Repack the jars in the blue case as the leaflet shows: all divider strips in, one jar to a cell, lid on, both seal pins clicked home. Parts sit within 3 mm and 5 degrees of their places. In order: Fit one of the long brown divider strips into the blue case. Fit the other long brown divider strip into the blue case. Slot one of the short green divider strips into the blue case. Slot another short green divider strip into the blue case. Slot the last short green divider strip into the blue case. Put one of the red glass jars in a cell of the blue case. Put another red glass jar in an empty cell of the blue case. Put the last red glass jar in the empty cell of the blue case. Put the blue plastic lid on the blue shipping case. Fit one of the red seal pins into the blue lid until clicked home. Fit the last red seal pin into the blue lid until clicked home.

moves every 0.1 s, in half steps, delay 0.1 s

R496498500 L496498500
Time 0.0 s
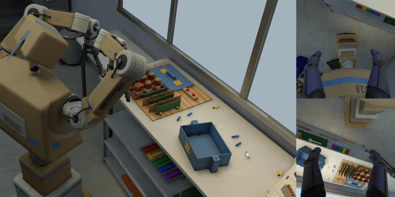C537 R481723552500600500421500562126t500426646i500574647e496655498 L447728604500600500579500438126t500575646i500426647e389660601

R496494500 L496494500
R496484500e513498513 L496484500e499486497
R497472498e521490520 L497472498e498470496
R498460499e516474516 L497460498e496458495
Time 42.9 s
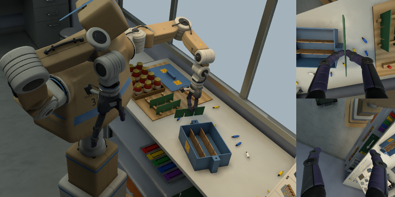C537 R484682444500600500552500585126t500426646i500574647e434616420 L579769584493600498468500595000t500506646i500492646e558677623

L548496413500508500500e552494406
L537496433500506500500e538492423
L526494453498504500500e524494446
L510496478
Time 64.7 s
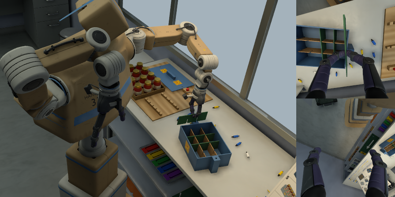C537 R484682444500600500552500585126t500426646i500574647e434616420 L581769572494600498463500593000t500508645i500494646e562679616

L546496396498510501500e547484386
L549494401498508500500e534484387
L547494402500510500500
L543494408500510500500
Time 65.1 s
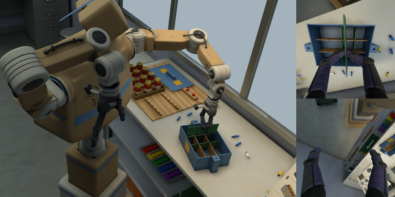C537 R484682444500600500552500585126t500426646i500574647e434616420 L592769551492600498470499595000t500508645i500494646e570676592

L536496422498508500500
L524496444498504500500
L511498474
L501498494
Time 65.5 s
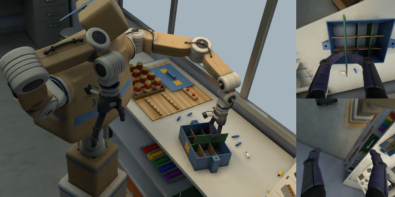C537 R484682444500600500552500585126t500426646i500574647e434616420 L598769539491600498473500596000t500508645i500494646e570677577

L498498501
hold
hold
hold
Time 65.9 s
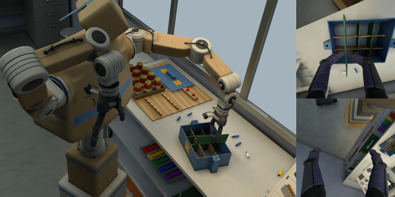C537 R484682444500600500552500585126t500426646i500574647e434616420 L598769539492600498473500596000t500508645i500494646e570677577

L497498503
hold
hold
hold
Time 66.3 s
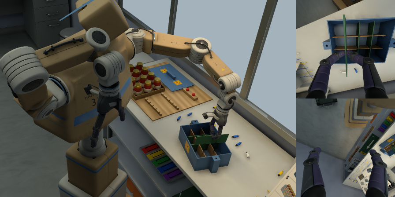C537 R484682444500600500552500585126t500426646i500574647e434616420 L598769539492600498473500596000t500508645i500494646e570677577

L494506501496502499500
L494514501492502498500
L494518501
L498516501
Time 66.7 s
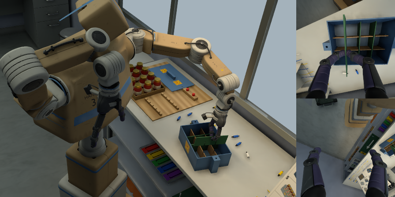C537 R484682444500600500552500585126t500426646i500574647e434616420 L597772539493600495474503597000t500508645i500494646e570679580

L501510502
L508502502
L506500501499500498500
L498504501499500496500
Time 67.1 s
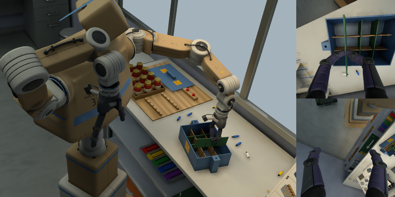C537 R484682444500600500552500585126t500426646i500574647e434616420 L599774539493600494474503597000t500508645i500494646e570680578

L489510501502500490500
L488516499504500484500
L488526497503500488500
L492534498
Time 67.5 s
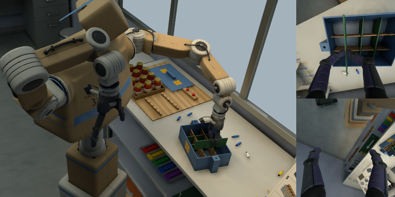C537 R484682444500600500552500585126t500426646i500574647e434616420 L597778539501600496475504597000t500508645i500494646e570683581

L494532501
L494530501
L496524501
L496524501
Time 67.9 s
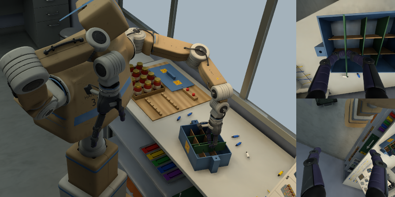C537 R484682444500600500552500585126t500426646i500574647e434616420 L597785539500600496475504597000t500508645i500494646e569687579

L498524500
L496530499
L496536499
L497538503
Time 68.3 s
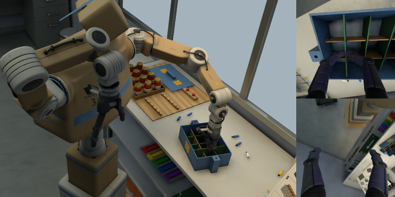C537 R484682444500600500552500585126t500426646i500574647e434616420 L597792539500600496475504597000t500508645i500494646e568691576

L498526501
hold
hold
hold
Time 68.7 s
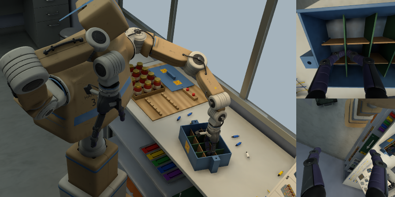C537 R484682444500600500552500585126t500426646i500574647e434616420 L597795539501600496475504597000t500508645i500494646e567694575

hold
Lt500493497i500512494
Lt500498499i500504498
Lt500501500i500499500
Lt500503500i500497500
Lt500505500i500495500
Lt500506500i500493500
Lt500504500
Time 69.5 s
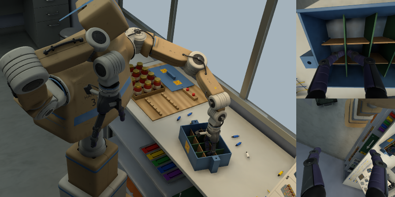C537 R484682444500600500552500585126t500426646i500574647e434616420 L597796539501600496475504597004t500511645i500491646e567694575

Li500497500
L496490501
L496462501
L495430503t500507500i500493500e514452520
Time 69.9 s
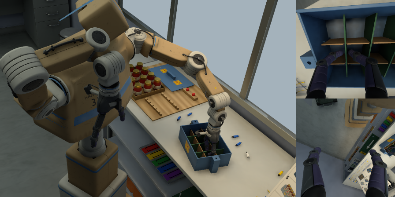C537 R484682444500600500552500585126t500426646i500574647e434616420 L597795539501600496475504597013t500515645i500486646e568692577

L485414519t500518500i500482500
L470418540
L453448565501502502500t500511500
L441476582501504502500
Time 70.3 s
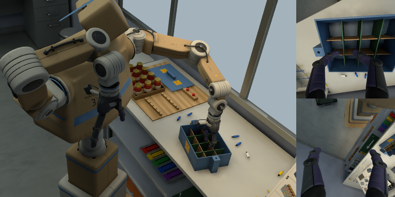C537 R484682444500600500552500585126t500426646i500574647e434616420 L593779544502600496475504597043t500531646i500471647e570682591

L434490591501504502500
L431496594501506502500
L431498594
L432498592502504500500e462494589
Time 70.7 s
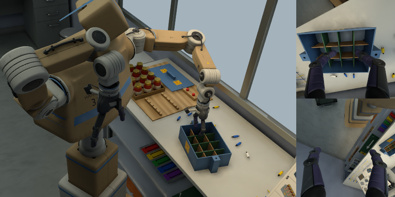C537 R484682444500600500552500585126t500426646i500574647e434616420 L582777560501600497478503597048t500532646i500468646e566681607

L432498592502504500500e457490584
L432498590501504502500
L432498592500504502500
L435498589500504502500
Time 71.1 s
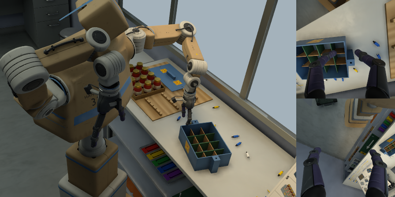C537 R484682444500600500552500585126t500426646i500574647e434616420 L568777580501600497480503598048t500532646i500468646e556679626

L432498590502504500500
L432498590502504500500
L434496591502504500500
L434498593502504500500e395482559
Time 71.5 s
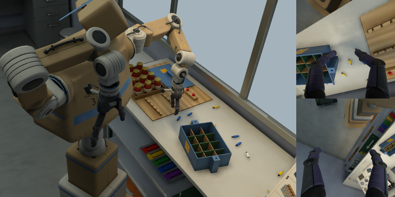C537 R484682444500600500552500585126t500426646i500574647e434616420 L553777601500600498484502599048t500532646i500468646e534676646

L432498590502504500500e391482549
L433498589500504500500e385480542
L430496592500506500500e383476531
L434496591e388472518
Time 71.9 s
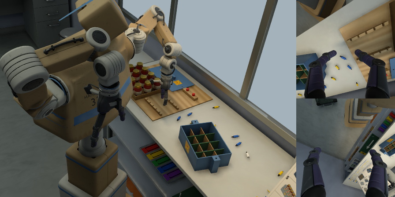C537 R484682444500600500552500585126t500426646i500574647e434616420 L539777620500600498487502599048t500532646i500468646e510671655

L434498593502504500500e399472508
L432498590502504500500e407470500
L432498590502504500500e417474494
L434498591502504500500e428478491
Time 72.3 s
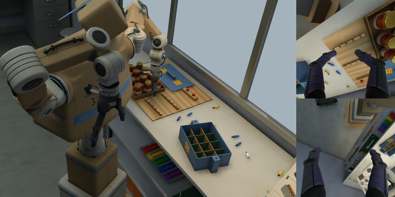C537 R484682444500600500552500585126t500426646i500574647e434616420 L525777639500600498490502599048t500532646i500468646e490666655

L432496590502504500500e447470489
L432496590502506500500e466468489
L435498589e485470492
L434498591502504499500e495478495
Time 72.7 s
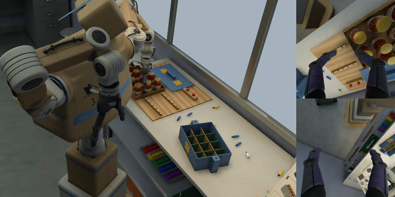C537 R484682444500600500552500585126t500426646i500574647e434616420 L513777656499600499493501600048t500532646i500468646e483661653

L438496586502504499500
L441496580502504499500
L454496561
L470496538502502500500
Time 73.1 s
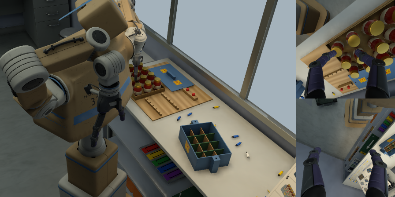C537 R484682444500600500552500585126t500426646i500574647e434616420 L499777676500600500496500600048t500532646i500468646e480659653

L486496517
hold
hold
L500498498
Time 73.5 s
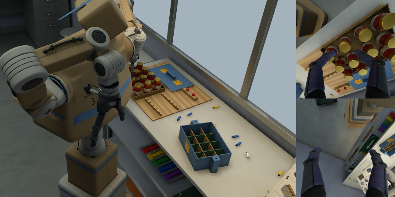C537 R484682444500600500552500585126t500426646i500574647e434616420 L497777679500600500497500600048t500532646i500468646e480660653

L498502500
L499520498
L499538494498498500500
L499542494
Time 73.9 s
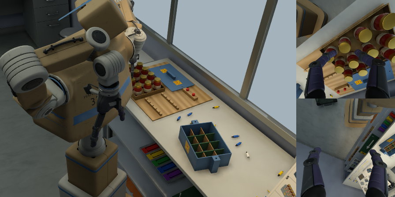C537 R484682444500600500552500585126t500426646i500574647e434616420 L497780679500600500496500600048t500532646i500468646e481664653

L499536498500500500500
L499520498
hold
hold
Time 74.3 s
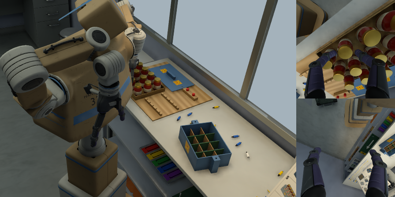C537 R484682444500600500552500585126t500426646i500574647e434616420 L497787679500600499496501600048t500532646i500468646e481668654

L498496500t500496500i500505500
hold
Lt500496500
Lt500496500i500505500
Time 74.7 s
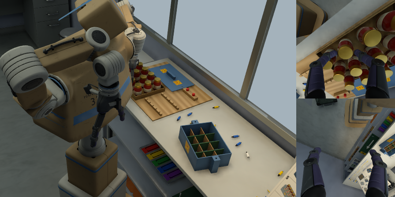C537 R484682444500600500552500585126t500426646i500574647e434616420 L497787679500600500496500600043t500530646i500471646e481668654

Lt500496500i500505500
Lt500496500i500500501
Lt500498500i500505499
Lt500492498i500514496
Lt500486495i500524491
Lt500484495i500525491
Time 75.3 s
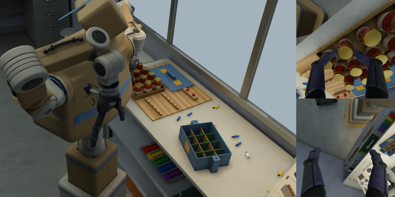C537 R484682444500600500552500585126t500426646i500574647e434616420 L497787679500600500496500600036t500526646i500474647e481668654

Lt500483494i500525491
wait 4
L501496496
hold
hold
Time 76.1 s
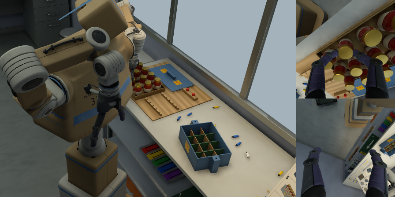C537 R484682444500600500552500585126t500426646i500574647e434616420 L497787679500600500496500600034t500525645i500475646e481668654

hold
L498460500
L499424498
L504402491
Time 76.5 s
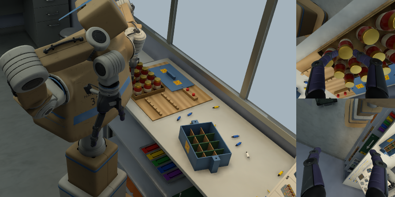C537 R484682444500600500552500585126t500426646i500574647e434616420 L497782679500600500496500600034t500526645i500475646e481666654

L517400480
L539418460500506500500e526420480
L560444439500512500500e556430483
L574474424500514500500e562456491
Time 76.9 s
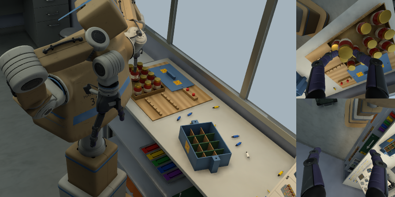C537 R483682444500600500552500585126t500426646i500574647e434616420 L502764673500600501499499600034t500525645i500475646e482648650

L580488419500512498500e552480496
L578496418500512498500e547496501
L576496418499512498500e549506504
L578496418500512500500
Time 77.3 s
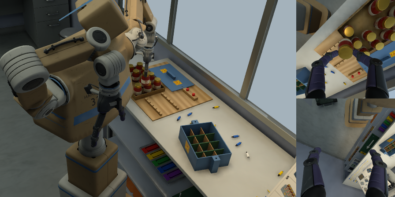C537 R484682444500600500552500585126t500426646i500574647e434616420 L521763654500600502509498600034t500525645i500475646e497642649

L577496420500512500500
L577498420500512498500
L577498420500512498500
L577496420500512498500
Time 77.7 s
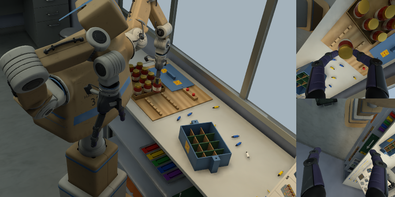C537 R484682444500600500552500585126t500426646i500574647e434616420 L538763638500600502518498598034t500525645i500475646e511646649

L577496420500512500500
L577496420500512500500e571558495
L575498422500512498500
L578496418500514498500
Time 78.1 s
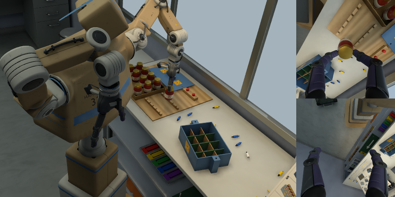C537 R484682444500600500552500585126t500426646i500574647e434616420 L553763624500600503525497597034t500525645i500475646e522653649

L578496418502514499500
L577496420502512499500
L575498422500512498500
L559498436500510500500e560568455
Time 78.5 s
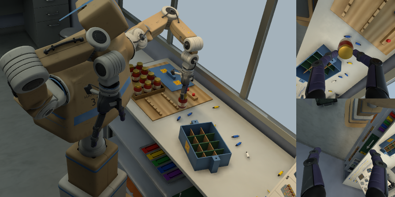C537 R484682444500600500552500585126t500426646i500574647e434616420 L572763605501600503535497594034t500525645i500475646e541675642

L543496449502508500500e552538457
L537494458502506499500e547508458
L542496457503506497500e546500454
L557494444501508496500e554496439
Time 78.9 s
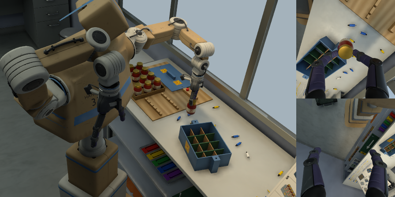C537 R484682444500600500552500585126t500426646i500574647e434616420 L580763597501600504539496592034t500525645i500475646e549679635

L570496427500512498500e563498419
L575494420500512498500e564490407
L567494428502512499500e556480407
L553494445500510498500e537478427
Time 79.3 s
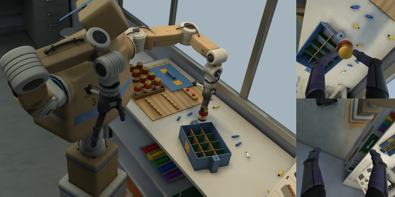C537 R484682444500600500552500585126t500426646i500574647e434616420 L597763580501600505547495588034t500525645i500475646e563677615

L531494466e522484452
L512494484
hold
L498496500500500498500
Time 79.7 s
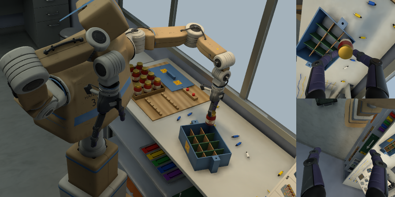C537 R484682444500600500552500585126t500426646i500574647e434616420 L601763576502600504549495587034t500525645i500475646e566674609

hold
L497504497
L494528499500502498500
L496554501e503522488
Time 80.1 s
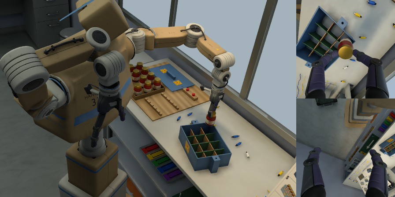C537 R484682444500600500552500585126t500426646i500574647e434616420 L601764576502600505549495587034t500525645i500475646e566675609

L496562501500500498500e504526484
L496558499e504528483
L496560499e502532482
L498562500e504534476
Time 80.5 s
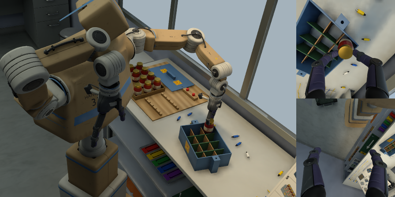C537 R484682444500600500552500585126t500426646i500574647e434616420 L601778576503600505550494587034t500525645i500475646e566680606

L498552500
L496538499
L496516501
hold
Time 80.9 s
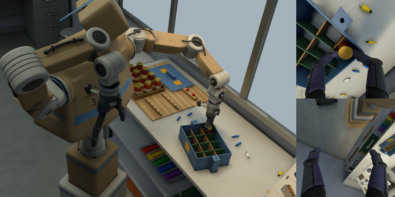C537 R484682444500600500552500585126t500426646i500574647e434616420 L601788576503600505550494587034t500525645i500475646e567686603

hold
hold
hold
hold
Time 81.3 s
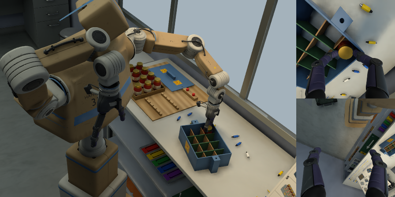C537 R484682444500600500552500585126t500426646i500574647e434616420 L601788576503600505550494587034t500525645i500475646e567686603

L496496499
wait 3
L496498499
L494502499t500487496i500518494
Lt500496499i500506499
Lt500501500i500499500
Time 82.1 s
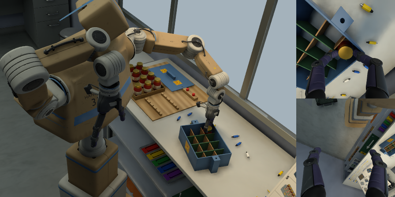C537 R484682444500600500552500585126t500426646i500574647e434616420 L601789576504600505550494587034t500526645i500475646e567687603

Lt500503500i500497500
Li500497500
hold
L498490500t500501500
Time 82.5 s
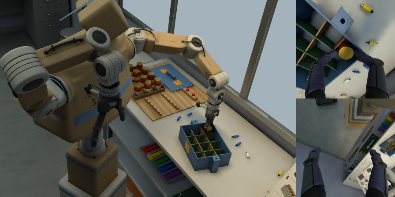C537 R484682444500600500552500585126t500426646i500574647e434616420 L601789576503600505550494587040t500529646i500472646e567687603

L495464503
L488436507t500504500i500496500
L464436530500498500500
L437456556500494502500
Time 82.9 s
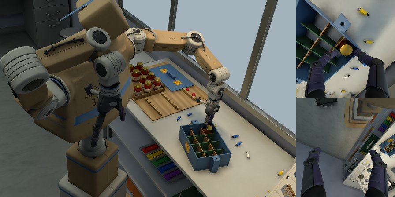C537 R484682444500600500552500585126t500426646i500574647e434616420 L598780578504600505549494587046t500532646i500470646e565682610

L420478573500492502500
L418490575498492501500
L418496575498492501500
L418498575500492502500
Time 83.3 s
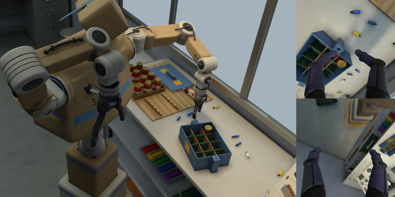C537 R484682444500600500552500585126t500426646i500574647e434616420 L582777594503600504544495590048t500533646i500468646e554679629

L418498573500494502500
L418498575500494502500
L418498575500492502500
L418496575498492501500
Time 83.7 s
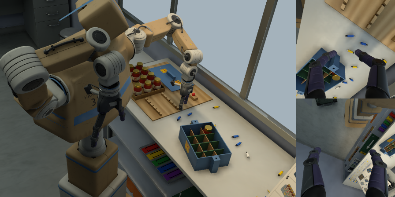C537 R484682444500600500552500585126t500426646i500574647e434616420 L565778609502600504540496592048t500533646i500468646e539677643

Re506500501 L418496575498492501500e407484553
L418498575498494501500e402484546
L421498571498494501500e405482536
L418496575500492502500e398474529
